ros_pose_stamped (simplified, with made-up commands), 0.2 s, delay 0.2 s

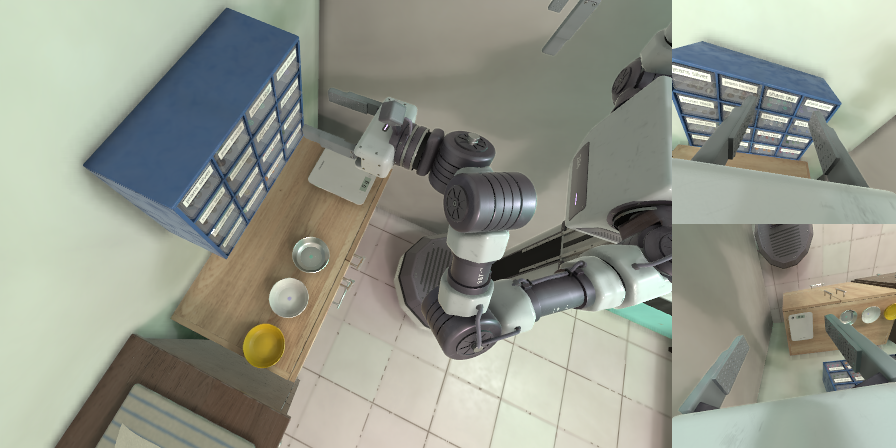R 367 -92 1454, 0 0 -100, 0 100 0, 104. L 688 205 1408, 97 -17 -15, -16 -99 4, 70. Camera 576 526 1808, 6 -35 -93, -94 -33 6
right_pose: {position: {x: 0.3667, y: -0.0922, z: 1.4536}, orientation: {x: 0.000, y: -1.000, z: 0.001, w: 0.001}}
right_gripper: {position: 0.1040}
left_pose: {position: {x: 0.6882, y: 0.2046, z: 1.4078}, orientation: {x: 0.758, y: -0.047, z: 0.647, w: 0.069}}
left_gripper: {position: 0.0700}

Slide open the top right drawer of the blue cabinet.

right_pose: {position: {x: 0.3661, y: -0.0926, z: 1.4537}, orientation: {x: 0.000, y: -1.000, z: 0.000, w: 0.000}}
left_pose: {position: {x: 0.7183, y: 0.1194, z: 1.3643}, orientation: {x: 0.857, y: -0.046, z: 0.511, w: 0.037}}
